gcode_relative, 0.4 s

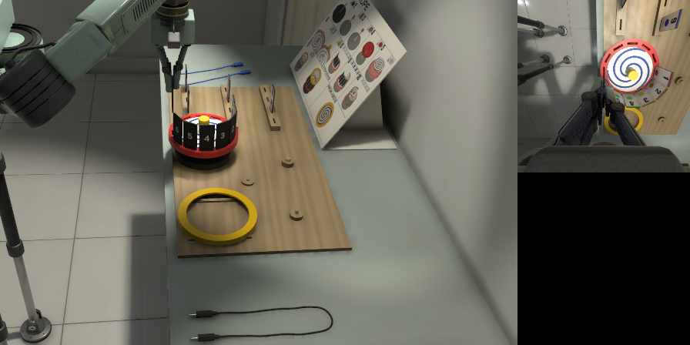R 547 -35 199, 0 0 -100, 100 0 0, 2. Base. Camera 509 -1135 826, 17 77 -61, 99 -15 9

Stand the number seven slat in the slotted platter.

G91 G1 X0.0 Y0.2 Z-13.9 A0.0 B0.0 C-0.3 S0.0
